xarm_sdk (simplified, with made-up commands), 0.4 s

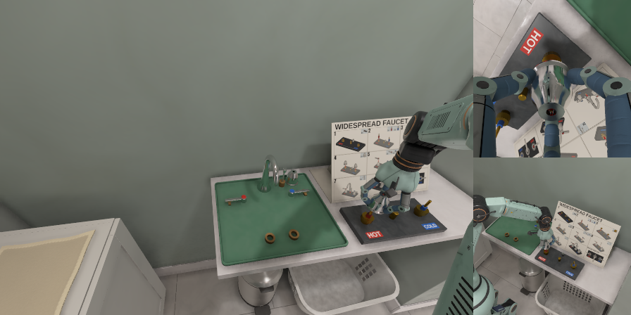R 362 -288 126, 0 0 -100, 99 14 0, 41, tips 0 -29 146, 24 14 146, -25 14 146. Base. Camera 59 196 604, 77 -12 -63, -16 -99 0
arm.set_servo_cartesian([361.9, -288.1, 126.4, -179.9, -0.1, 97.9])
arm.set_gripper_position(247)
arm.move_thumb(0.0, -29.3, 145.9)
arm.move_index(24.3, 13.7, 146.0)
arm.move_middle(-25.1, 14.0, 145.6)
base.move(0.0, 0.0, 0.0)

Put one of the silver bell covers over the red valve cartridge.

arm.set_servo_cartesian([362.4, -288.0, 115.6, -179.9, -0.1, 97.9])
arm.set_gripper_position(155)
arm.move_thumb(0.0, -16.3, 140.9)
arm.move_index(7.3, 3.7, 138.0)
arm.move_middle(-10.2, 5.0, 139.6)
base.move(0.0, 0.1, 0.0)
